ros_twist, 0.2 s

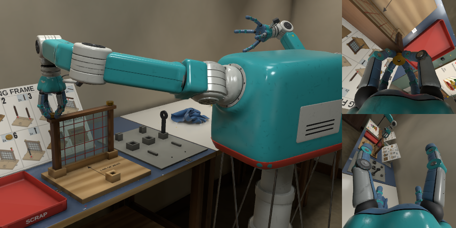R 496 -288 451, 10 99 -7, 99 -10 7, 126, tips 0 -73 123, 72 0 123, 0 72 123, -72 0 123. L 428 590 227, 0 0 -100, -96 -28 0, 21, tips 0 17 123, 17 0 123, 0 -17 123, -17 0 123. Base. Camera -737 916 599, 79 -53 -30, -55 -84 4

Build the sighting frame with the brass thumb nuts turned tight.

right_twist: {linear: {x: 0.000, y: 0.000, z: 0.000}, angular: {x: 0.00, y: 0.00, z: 0.00}}
right_gripper: {position: 0.126}
right_thumb: {thumb_x: 0.000, thumb_y: 0.000, thumb_z: 0.000}
right_index: {index_x: 0.000, index_y: 0.000, index_z: 0.000}
right_middle: {middle_x: 0.000, middle_y: 0.000, middle_z: 0.000}
right_ring: {ring_x: 0.000, ring_y: 0.000, ring_z: 0.000}
left_twist: {linear: {x: -0.003, y: 0.004, z: 0.000}, angular: {x: 0.00, y: 0.00, z: 0.98}}
left_gripper: {position: 0.024}
left_thumb: {thumb_x: 0.000, thumb_y: 0.028, thumb_z: 0.005}
left_index: {index_x: 0.037, index_y: 0.000, index_z: 0.011}
left_middle: {middle_x: 0.000, middle_y: -0.037, middle_z: 0.011}
left_ring: {ring_x: -0.038, ring_y: 0.000, ring_z: 0.011}
cmd_vel: {linear: {x: 0.000, y: 0.000}, angular: {z: 0.00}}
